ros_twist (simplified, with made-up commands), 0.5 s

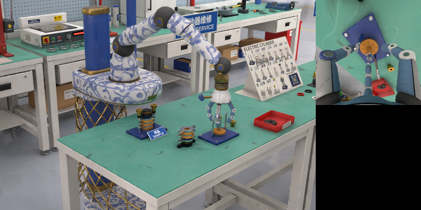R 604 96 81, 0 0 -100, -51 86 0, 71, tips 0 -43 146, 37 22 146, -38 22 146. Base. Camera 1769 -1375 848, -68 64 -35, 68 73 1

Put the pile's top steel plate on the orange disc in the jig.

twist: {linear: {x: -0.003, y: -0.008, z: 0.111}, angular: {x: 0.00, y: 0.00, z: 0.00}}
gripper: {position: 0.066}
thumb: {thumb_x: 0.000, thumb_y: 0.001, thumb_z: 0.000}
index: {index_x: -0.003, index_y: -0.003, index_z: 0.000}
middle: {middle_x: 0.002, middle_y: -0.002, middle_z: 0.000}
cmd_vel: {linear: {x: 0.000, y: 0.000}, angular: {z: 0.000}}
